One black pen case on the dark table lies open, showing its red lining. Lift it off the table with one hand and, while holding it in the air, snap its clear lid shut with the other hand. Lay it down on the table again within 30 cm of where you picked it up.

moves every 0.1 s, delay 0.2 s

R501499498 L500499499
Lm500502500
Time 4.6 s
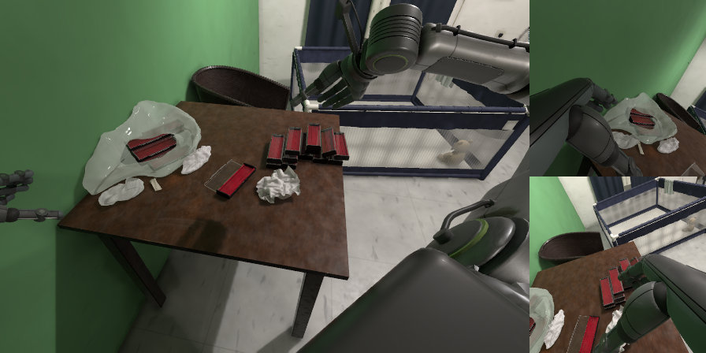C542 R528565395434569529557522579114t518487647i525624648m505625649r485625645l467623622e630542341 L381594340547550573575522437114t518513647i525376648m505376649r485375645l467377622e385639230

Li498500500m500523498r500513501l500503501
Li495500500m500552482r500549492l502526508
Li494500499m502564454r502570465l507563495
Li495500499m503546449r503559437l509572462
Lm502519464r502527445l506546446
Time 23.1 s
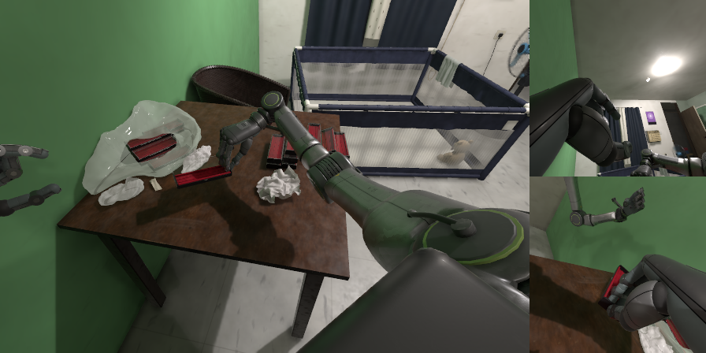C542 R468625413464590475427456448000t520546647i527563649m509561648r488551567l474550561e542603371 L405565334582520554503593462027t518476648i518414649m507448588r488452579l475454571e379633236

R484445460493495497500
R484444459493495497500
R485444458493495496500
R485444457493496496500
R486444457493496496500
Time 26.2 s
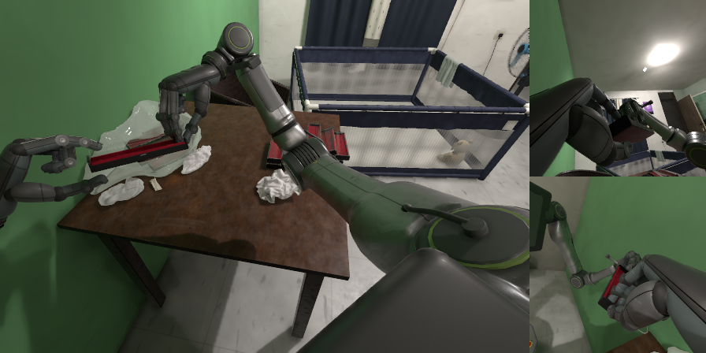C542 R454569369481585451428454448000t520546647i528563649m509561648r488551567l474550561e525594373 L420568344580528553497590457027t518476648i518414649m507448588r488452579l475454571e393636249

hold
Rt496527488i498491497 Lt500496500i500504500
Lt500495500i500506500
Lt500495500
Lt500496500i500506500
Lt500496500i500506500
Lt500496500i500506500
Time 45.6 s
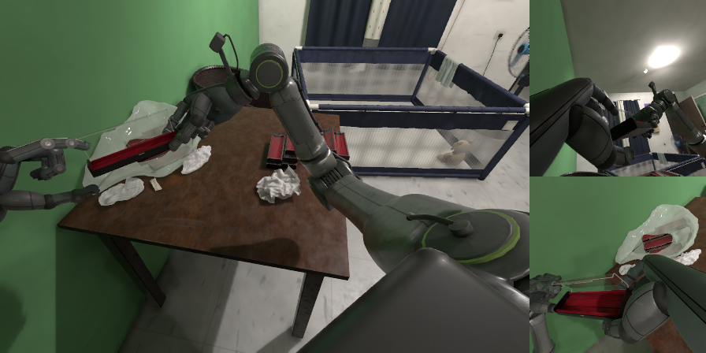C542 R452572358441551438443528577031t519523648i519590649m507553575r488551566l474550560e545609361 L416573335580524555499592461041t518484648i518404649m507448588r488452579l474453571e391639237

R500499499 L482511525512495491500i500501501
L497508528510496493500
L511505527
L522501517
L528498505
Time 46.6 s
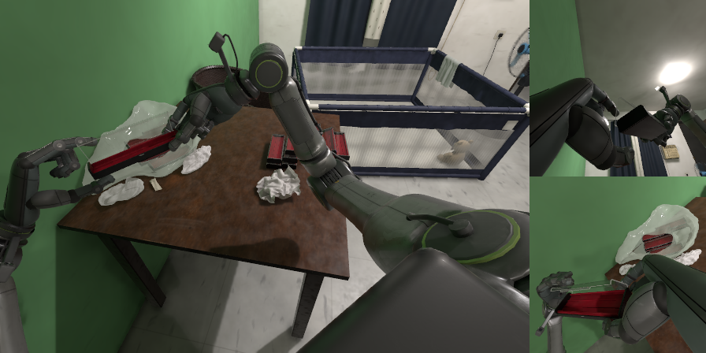C542 R452572358441551438443528577031t519523648i519590649m507553575r488551566l474550560e545609361 L420574341578507562511596475040t518484648i518405650m507448588r488452579l474453571e406644241

L516491477
L511493485
hold
hold
hold
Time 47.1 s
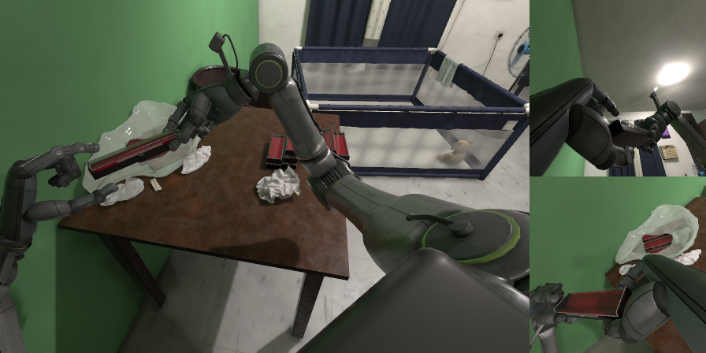C542 R452572358441551438443528577031t519523648i519590649m507553575r488551566l474550560e545609361 L426572334578507562511596475040t518484648i518405650m507448588r488452579l474453571e410647237

L500499498
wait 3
L500499498501499499500t500497500i500504500
L500499497501498498500t500495500i500505500
Li500506500
L501498497501498498500t500496500i500506500
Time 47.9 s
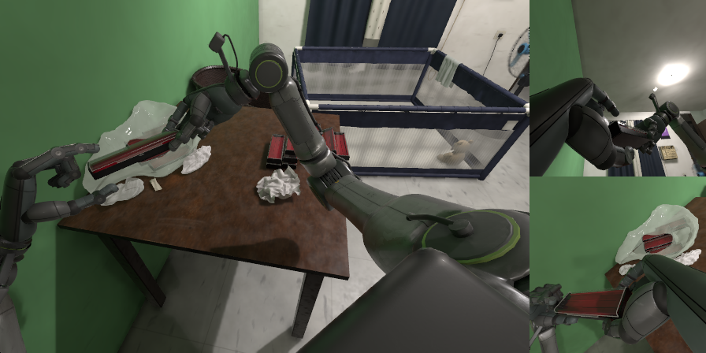C542 R452572358441551438443528577031t519523648i519590649m507553575r488551566l474550560e545609361 L426571333578507562512596475038t518483648i518407650m507448588r488452579l474453571e411648237

Lt500496500i500507500
L500499498t500496500i500507500
L500499499500500500500t500496500i500507500
Lt500496500i500507500
Lt500495500i500507500
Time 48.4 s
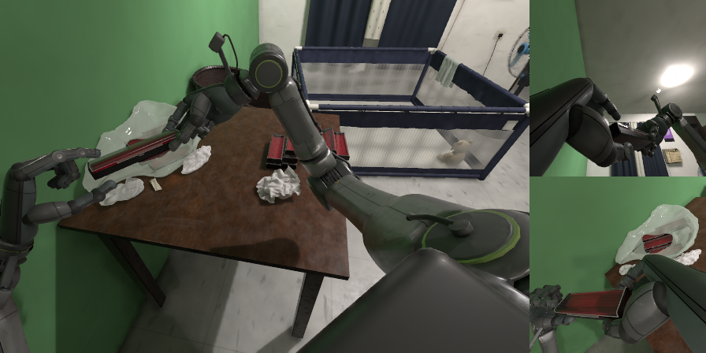C542 R452572358441551438443528577031t519523648i519590649m507553575r488551566l474550560e545609361 L426571333577504564514596476026t518476648i518417650m508448588r488452579l474453571e412649236

Lt500495500i500507500
Lt500495500i500508500
Lt500495500i500508500
Lt500494500i501508500
Lt500494499i501508498
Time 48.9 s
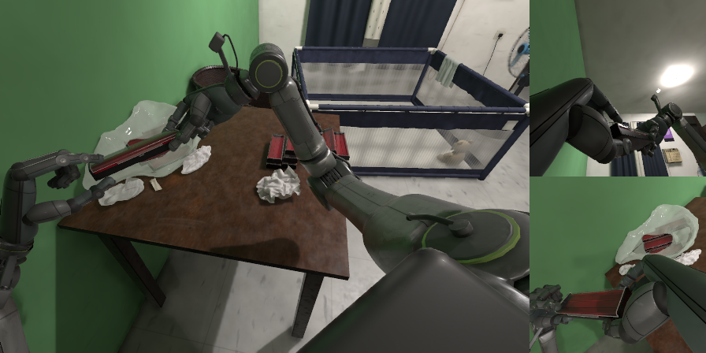C542 R452572358441551438443528577031t519523648i519590649m507553575r488551566l474550560e545609361 L426571333577505564514596476014t518470648i518427650m508448588r488452579l474453571e412648236

Lt501482495i503519493m500500497r500499497l501500498
Lt503470489i506529486m500500496r500500496l501499497
Lt503467488i506531485
Lt503467488i506531485m500500496r500500497l501499497
Lm500500496r500500497l500500497
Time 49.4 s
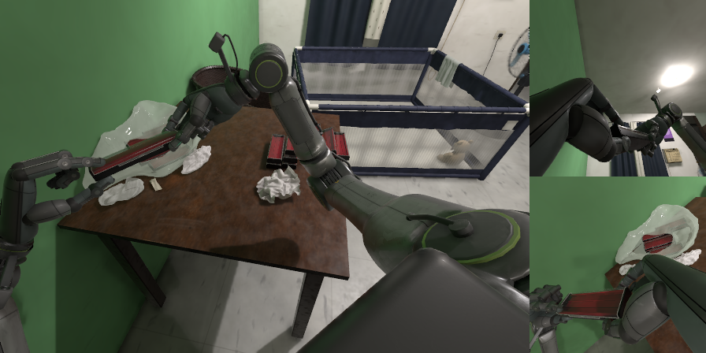C542 R451572358441551438443527577031t519523648i519590649m507553575r488551566l474550560e544609361 L426571333577505564514596476008t518466648i519432649m508448585r488452576l475452568e412648237

Lm500500496r500500497l500500497
Lm500500496r500499497l500500497
Rt504532491i502469492 Lm500500496r500499497l500499497
Lt502475492i504524490m500500498r500500498l500500498
Lt501492498i501509497m500500501r500501501l500500501
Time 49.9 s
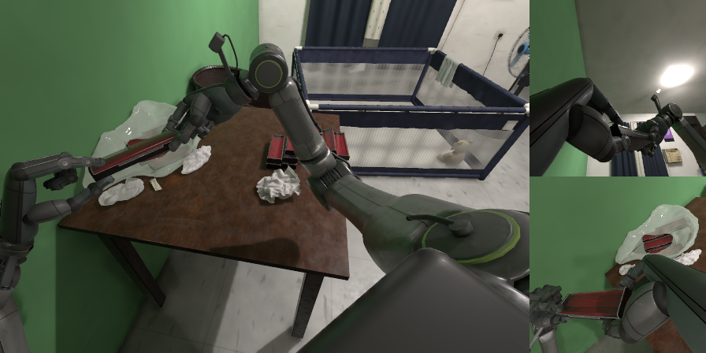C542 R451572358441551438443527577031t519523648i519590649m507553575r488551566l474550560e545609361 L426571333577505564514596476008t518466648i519432649m508448579r489452571l475452564e412648237

Lt500501500i500500499m500500502
Li500499500m500500502r500500502
Lt500501500
L500499498
Lt500502500i500498500
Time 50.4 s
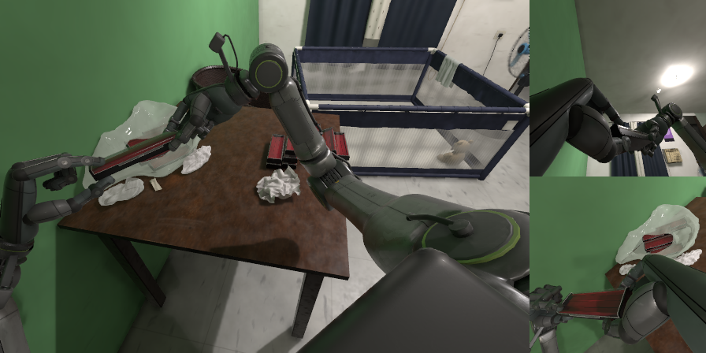C542 R452572358441551438442527577031t520523648i517590649m507553575r488551566l474550560e545609361 L426571333577505564514596476011t518468648i519430650m508448580r489452572l474452564e412648237

Rt501531492 Lt500506500i499492499m500500502r500500502l500500502
Lt500508500i499487499r500500504
Lt500509500i499486500m500499504r499499504
Li499489500m500500503r499499504l500500502
Lt500503500r500500503
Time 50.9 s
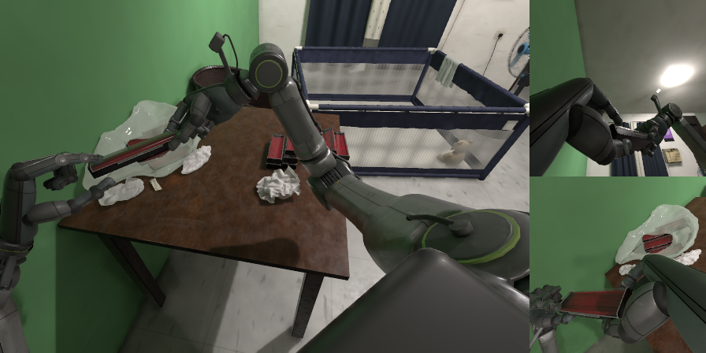C542 R452572358441551438443528577031t521523648i516590649m507553575r488551566l474550560e545609361 L426571333577505564514596476023t518475648i518420649m508448582r489452575l474452566e412648236

Lt501500500i500498500m499500502l500500502
Rt500531492 Lt500498500m499500502l500500502
L499499497m500500502
L493500493m500500502l500501501
R500500500 L485500487m500500502l501502502
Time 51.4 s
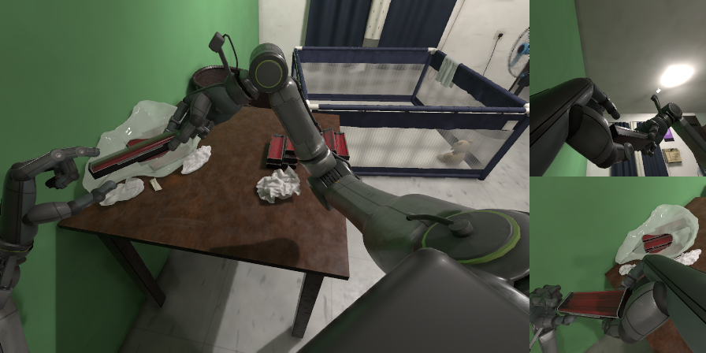C542 R452572358441551438443528577031t520523648i516590649m507553575r488551566l474550560e545609361 L426571333577505564514596476030t518477648i518412649m507447586r489452578l474452569e412648236

R499508506502499500500 L474501479m500501502l501501501
R499518515505497499500 L466501472
R498533526508495499500 L460502468
R499544536511493499500t500531492i506468492 L459502467
R499552542512492498500 L464502471
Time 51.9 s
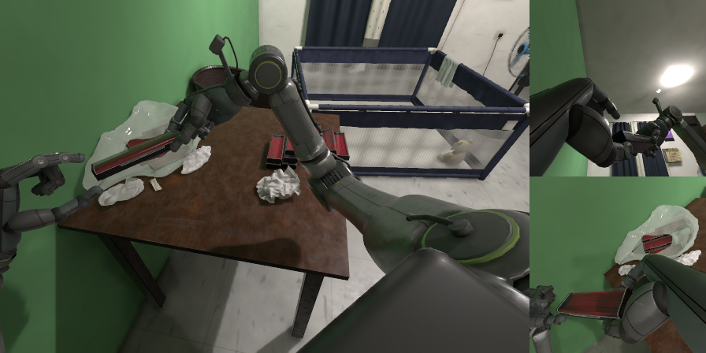C542 R451575361442553438442526577031t519523648i516590649m507553575r488551566l474550560e545611360 L418572327577505564514596476028t518477648i518412649m507449589r489452578l475453570e400648227

R500556545513492498500 L472501477
R500557545513492498500 L483500486
R501558545514492498500
R501558545514492499500
R501559544515492498500t505531492
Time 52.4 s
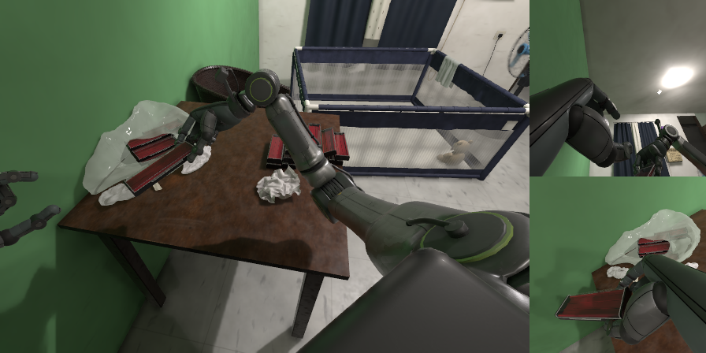C542 R449593384451564441433516573031t515523648i520590649m507553575r488551566l474550560e545615363 L404570325576505564514596476028t518477648i518412649m507449589r489452578l475453570e388643223

R501559543515492498500
R501560540515493498500
R501564533512494499500
R501566524509496499500
R501562514506498500500t505531492i502468492
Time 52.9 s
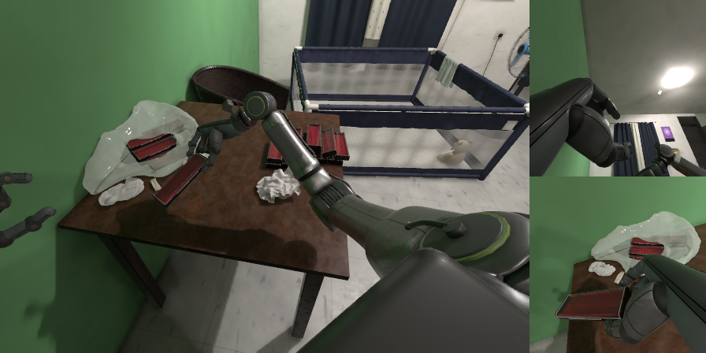C542 R452618394458575449426505568031t516523648i520590649m507553575r488551566l474550560e546621352 L406572318577505564514596476028t518477648i518412649m507449589r489452578l475453570e389645216

R501553507
R503544504 L500499498
R506537505
R506532505
R506530505
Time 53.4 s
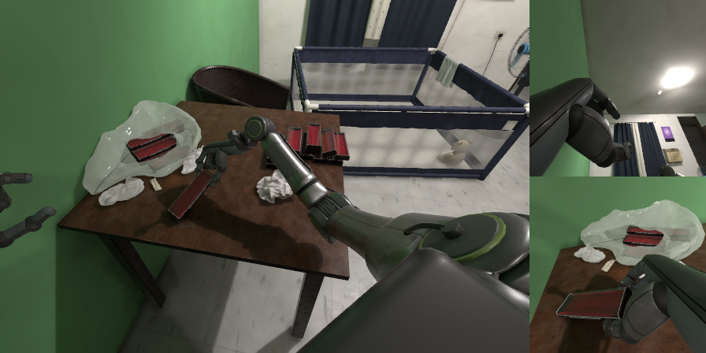C542 R450638407460578453424501565031t518523648i518590649m507553575r488551566l474550560e543625354 L404570324577505564514596476028t518477648i518412649m507449589r489452578l475453570e388643222

R504527503
R503523502
R501515501
R501508500
hold
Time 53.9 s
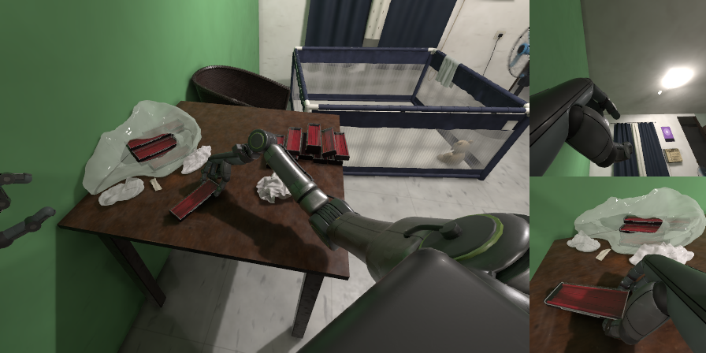C542 R455651402459578453425500566031t518523648i518590649m507553575r488551566l474550560e546629345 L406572318577505564514596476028t518477648i518412649m507449589r489452578l475453570e389645216

hold
hold
Rt502524495i502476495
Rt501508499i501492499
Rt500499500i500501500
hold
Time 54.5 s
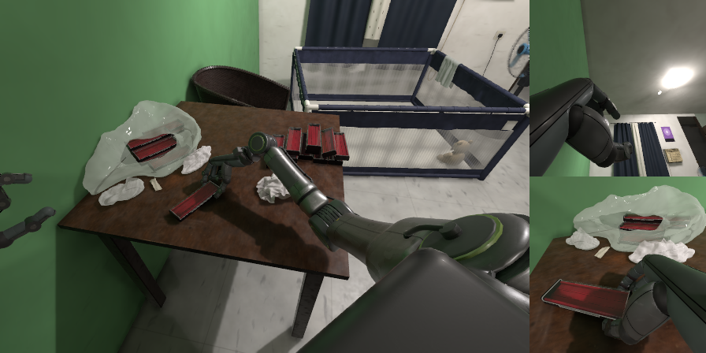C542 R455652402459578453425500566032t519522648i518590649m507553575r488551566l474550560e546629345 L406573318577505564514596476028t518477648i518412649m507449589r489452578l475453570e389645217

Rt499500500i499501500
R500501499500500499500t499500500i499501500
Rt499498500i499504500
Rt498492499i499508500m500499504r500498503l501498502
Rt498488499i499514500m500498508r500499504l500499504
Rt498487500i499517500m500498509r500498508l501498507
Rt498490500i499515500m500500507l501498506
